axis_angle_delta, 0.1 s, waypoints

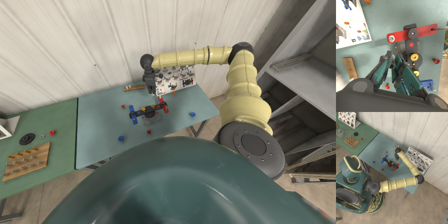R 666 -260 197, 2 0 -100, -78 62 -1, 11. Base. Head -33 57. Camera 110 -39 803, 46 -30 -84, -54 -84 0

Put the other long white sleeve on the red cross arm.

position: -8.8 -0.4 2.8; rotation: 0.13 0.71 0.69 1.4; gripper: 0.0
head: 0.1 0.0
